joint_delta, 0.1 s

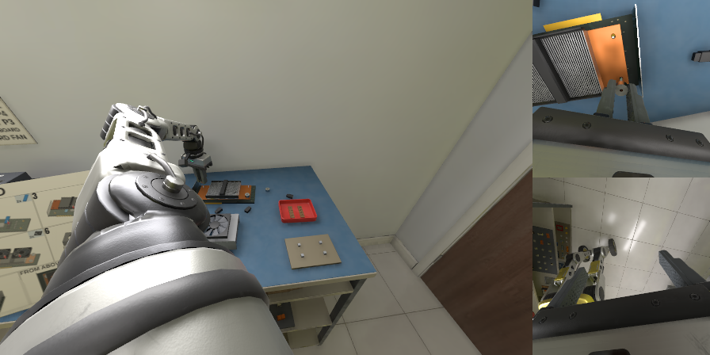R joints 50 87 -20 128 -72 115 -137, 280 -356 1143, 0 0 -100, 0 -100 0, 110. L joints 49 95 -88 47 -59 65 160, 188 746 906, 0 0 -100, -57 82 0, 18. Torso joints 471. Base. Head 57 36. Camera 87 74 1360, 44 68 -58, 84 -54 0

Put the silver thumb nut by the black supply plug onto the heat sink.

R500499500500500501501500 L490490489494514485538482 B500500500 E499500
